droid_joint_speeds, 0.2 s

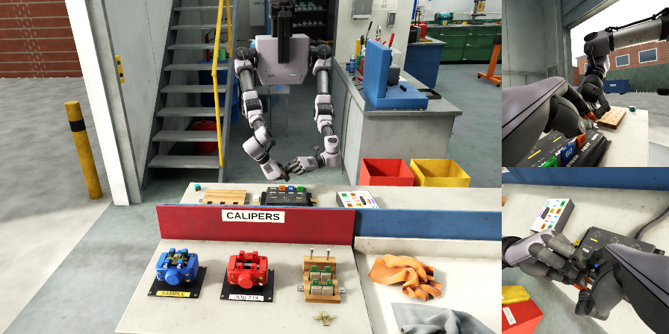R joints 48 -8 40 33 -86 15, 589 -37 106, -61 58 -54, 77 26 -58, 14, tips 15 26 108, 23 65 109, 5 45 63, -12 43 56, -28 40 51. L joints 37 -4 47 81 -72 -59, 595 -29 122, -14 -79 -59, -61 54 -58, 3, tips 14 -37 124, 21 -55 126, 5 -55 125, -12 -41 58, -27 -39 53. Torso joints 604. Base. Camera 2063 -215 884, -89 1 -45, 3 100 -3

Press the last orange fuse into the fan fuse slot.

[0.04, -0.01, -0.07, 0.00, 0.04, -0.01, 1.00, 0.000, 0.000, 0.000, 0.000, 0.000, 0.000, 0.000, 0.000, 0.000, 0.000, 0.000, 0.000, 0.000, 0.000, 0.000, 0.03, 0.02, -0.03, 0.01, -0.01, -0.01, 0.99, 0.000, 0.000, 0.000, 0.000, 0.000, 0.000, 0.000, 0.000, 0.000, 0.000, 0.000, 0.000, -0.001, -0.004, -0.009, 0.000, -0.060, -0.156, -0.53]
